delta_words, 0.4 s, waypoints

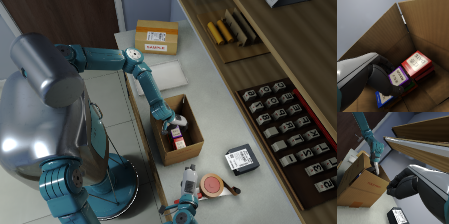R 118 929 253, 12 82 56, 18 -57 80, 0, tips 15 41 124, 21 51 126, 5 49 125. L 82 1070 494, -12 99 -9, -95 -14 -29, 53, tips 15 -12 124, 21 -80 125, 4 -80 125. Base. Camera 1161, 4 87 49, 100 -4 0

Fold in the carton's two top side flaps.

Rt500502499i500498499m499499499 L up 28 open 3t500501500i500498500m500498500 B500500500
